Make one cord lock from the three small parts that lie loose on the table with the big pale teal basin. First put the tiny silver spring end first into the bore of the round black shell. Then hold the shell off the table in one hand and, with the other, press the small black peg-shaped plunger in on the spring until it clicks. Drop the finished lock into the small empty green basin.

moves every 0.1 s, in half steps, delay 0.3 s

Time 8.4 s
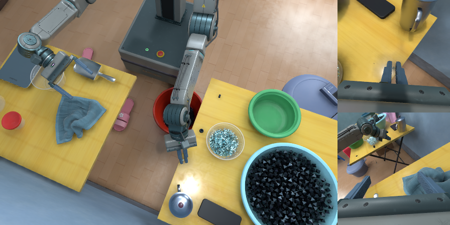C572 R410698336572548450434525429110e402690446 L505730268513577437402500480008e524684390

hold
L499482501
L500466506500498500500
L512460522500486500500
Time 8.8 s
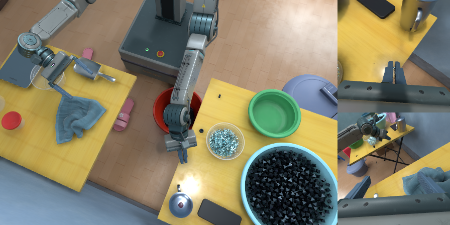C572 R410698336572548450434525429110e402690446 L505730268513577437402500480004e524684390

L525464542499468501500
L540478566500450500500
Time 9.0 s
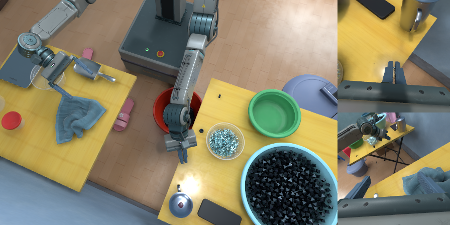C572 R410698336572548450434525429110e402690446 L505729268513577437402500480004e524684390

L549490582500438500500
L552496585500434500500
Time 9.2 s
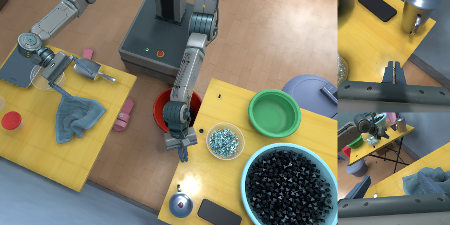C572 R410698336572548450434525429110e402690446 L506726270516577438403500476004e524684390

L549498582499438499500
L539498564499450499500
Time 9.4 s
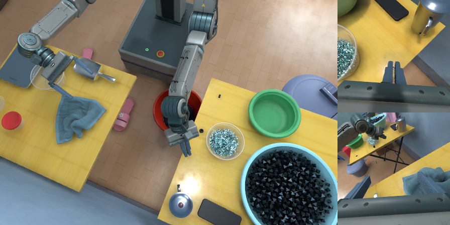C572 R410698336572548450434525429110e402690446 L510724276525577441408500461004e524687393

L527498545499464499500
L514498525500480500500
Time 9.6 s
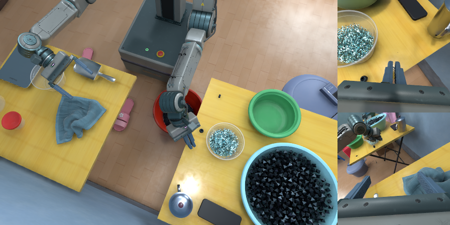C572 R410698336572548450434525429110e402690446 L514724284536577447418499443004e524689397

hold
L501498504
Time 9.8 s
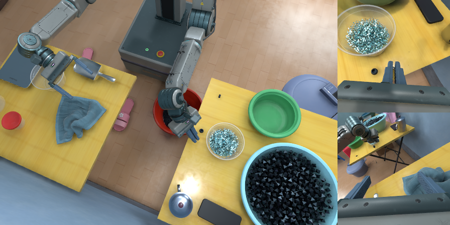C572 R410698336572548450434525429110e402690446 L518724289544576453427499431004e524690400

hold
hold
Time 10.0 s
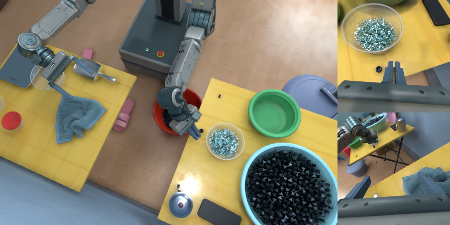C572 R410698336572548450434525429110e402690446 L519724291546576455431499428004e523691401

L509498513
L520498525
L529498536
